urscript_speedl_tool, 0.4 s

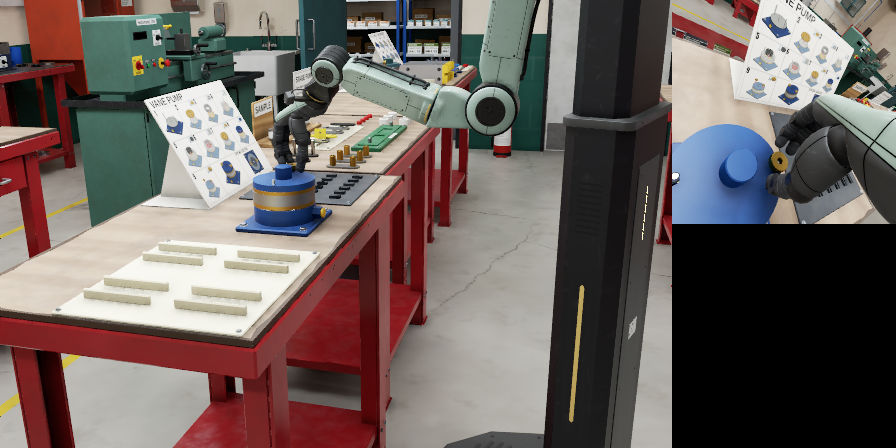R -108 365 1642, -3 100 5, -58 -6 81, 40, tips 20 26 149, 31 86 150, 9 85 150, -13 48 80. Base. Camera 490, -1 30 95, 100 2 0

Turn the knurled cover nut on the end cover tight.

speedl(in_tool([-0.004, 0.004, -0.014, -0.05, 0.07, -0.81]), a=5)
rq_move(167)
set_thumb([0.000, 0.000, 0.000])
set_index([0.000, 0.000, 0.000])
set_middle([0.000, 0.000, 0.000])
set_ring([0.000, 0.000, 0.000])
set_base([0.000, 0.000, 0.000])
